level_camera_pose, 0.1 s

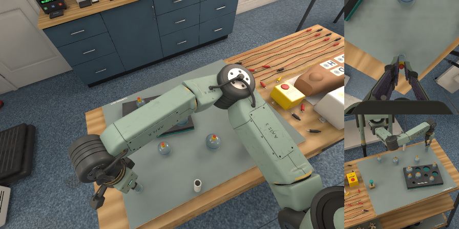R -187 535 110, 0 100 0, 86 0 -51, 13. Base. Camera 624, -9 82 57, 99 11 0
R453634277500600500586500449013 B500500500

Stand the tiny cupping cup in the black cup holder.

R453632278500600500586500449000
